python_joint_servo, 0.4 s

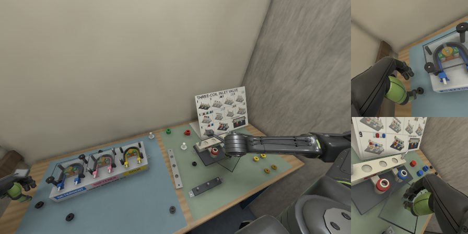R joints 85 85 -107 138 40 -95 123, 322 -403 943, 1 0 -100, 43 -90 0, 3, tips 15 38 124, 23 56 126, 7 56 125, -9 40 61, -21 39 55. L joints 71 80 -84 109 50 -56 60, 477 422 951, 0 0 -100, -95 -31 0, 33, tips 15 -23 124, 24 -71 126, 6 -71 125, -10 -40 66, -21 -39 60. Torso joints 471. Base. Camera 101 -32 1453, 74 -30 -61, -37 -93 0
right.servo_j([1.476, 1.489, -1.876, 2.404, 0.704, -1.651, 2.139])
right.gripper.move(0.003)
right.move_thumb(0.015, 0.038, 0.124)
right.move_index(0.023, 0.056, 0.126)
right.move_middle(0.007, 0.056, 0.125)
right.move_ring(-0.009, 0.040, 0.061)
right.move_little(-0.021, 0.039, 0.055)
left.servo_j([1.233, 1.392, -1.464, 1.897, 0.876, -0.982, 1.053])
left.gripper.move(0.033)
left.move_thumb(0.015, -0.023, 0.124)
left.move_index(0.024, -0.071, 0.126)
left.move_middle(0.006, -0.071, 0.125)
left.move_ring(-0.010, -0.040, 0.066)
left.move_little(-0.021, -0.039, 0.060)
torso.move(0.471)
base.move(0.000, 0.000, 0.000)

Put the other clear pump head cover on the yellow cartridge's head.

right.servo_j([1.576, 1.285, -1.905, 2.440, 0.661, -1.438, 1.748])
right.gripper.move(0.000)
right.move_thumb(0.017, 0.054, 0.118)
right.move_index(0.022, 0.047, 0.123)
right.move_middle(0.006, 0.048, 0.121)
right.move_ring(-0.009, 0.041, 0.057)
right.move_little(-0.021, 0.040, 0.053)
left.servo_j([1.130, 1.356, -1.502, 1.833, 0.715, -0.982, 1.326])
left.move_thumb(0.015, -0.022, 0.125)
left.move_little(-0.021, -0.039, 0.059)
torso.move(0.472)
